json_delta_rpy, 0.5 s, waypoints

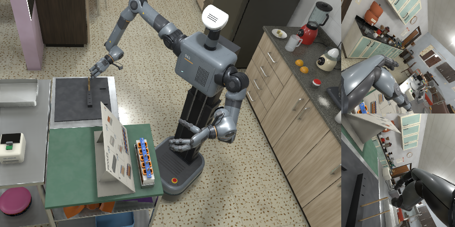R 397 -545 1035, 66 -35 -66, 74 48 48, 11, tips 17 27 123, 25 66 125, 6 43 75, -13 40 66. L 556 217 1363, 34 -93 -16, -92 -36 14, 96, tips 17 13 122, 29 -106 123, 6 -107 125, -18 -107 121. Base. Camera 1258 572 2351, -58 -33 -75, -65 74 17

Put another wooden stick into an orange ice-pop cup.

{"right": {"position": {"x": 9.2, "y": -3.6, "z": -23.8}, "rotation": {"roll": 0.5, "pitch": 1.0, "yaw": 0.5}, "grip": 0.05, "thumb": {"thumb_x": 0.0, "thumb_y": 5.0, "thumb_z": 0.0}, "index": {"index_x": 0.0, "index_y": -4.0, "index_z": 0.0}, "middle": {"middle_x": 0.0, "middle_y": 0.0, "middle_z": 0.1}, "ring": {"ring_x": -0.1, "ring_y": -0.4, "ring_z": -0.4}}, "left": {"position": {"x": -0.2, "y": 0.1, "z": 0.0}}, "base": {"forward": 0.1, "left": -0.2, "turn_left": 0.0}}
